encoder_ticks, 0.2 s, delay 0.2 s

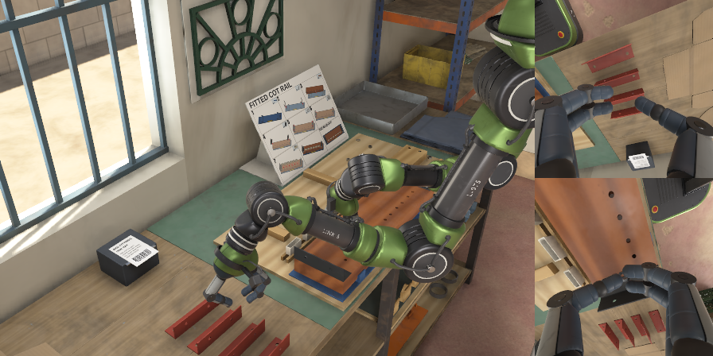R joints -58 22 83 -38 -92 -112, 423 194 134, 0 -1 -100, -96 28 0, 1, tips 0 -10 129, 12 7 130, -12 9 131. L joints 41 12 107 -16 -82 -158, 440 572 195, 0 0 -100, 41 91 0, 26, tips 0 22 129, 12 -21 130, -12 -21 130. Torso joints 704. Base. Camera -137 1187 1033, 53 -66 -54, -79 -62 -2
1391,2295,2990,1611,1004,779,1,0,-10,129,12,7,130,-12,9,131,2512,2189,3264,1864,1113,252,26,0,22,129,12,-21,130,-12,-21,130,704,0,0,2048

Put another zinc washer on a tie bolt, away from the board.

1353,2265,3011,1711,1179,549,0,0,-6,126,12,6,129,-12,5,129,2512,2190,3263,1865,1114,252,26,0,22,129,12,-21,130,-12,-21,131,704,0,0,2048
